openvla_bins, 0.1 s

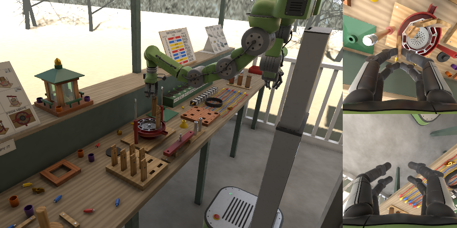R 743 -201 1798, -5 90 44, -98 4 -18, 35, tips 18 -26 147, 18 26 147, -18 26 147, -18 -26 147. L -118 -105 1449, -4 90 44, -26 41 -87, 2, tips 18 8 146, 18 -10 147, -18 -5 145, -18 6 145. Base. Camera 785, 5 -90 -44

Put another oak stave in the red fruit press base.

128 128 128 128 128 128 72 128 128 128 128 128 128 128 128 128 128 128 128 128 128 128 128 128 128 0 128 128 128 128 128 128 128 128 128 128 128 128 128 128 128
